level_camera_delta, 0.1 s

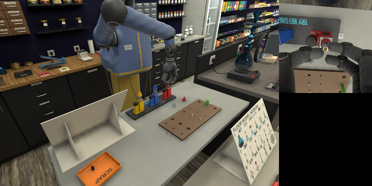R 197 508 1058, 0 100 1, 77 0 63, 4, tips 0 -15 158, 15 14 160, -15 10 159. Base. Camera 640, -3 48 88, 100 5 0

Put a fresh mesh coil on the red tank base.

R501504499499501500498t500501499i500498499m500501500 B500500500
